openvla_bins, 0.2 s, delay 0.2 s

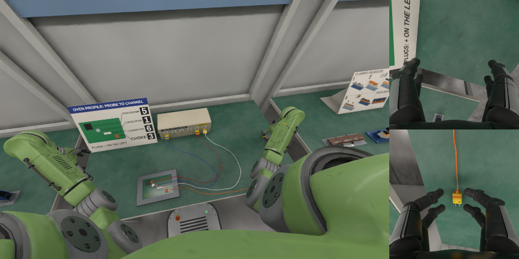R 486 44 837, 11 42 90, -97 23 1, 38, tips 19 -27 147, 18 27 147, -18 27 147, -18 -27 147. L -539 180 641, 2 52 85, 44 76 -48, 126, tips 18 74 147, 18 -74 147, -18 -74 147, -18 74 147. Base. Head -11 55. Camera 765, 0 -57 -82

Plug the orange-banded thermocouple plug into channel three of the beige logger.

127 127 129 128 128 128 76 128 128 128 128 128 128 128 128 128 128 128 128 128 128 128 128 128 128 255 128 128 128 128 128 128 128 128 128 128 128 128 128 128 128 128 128
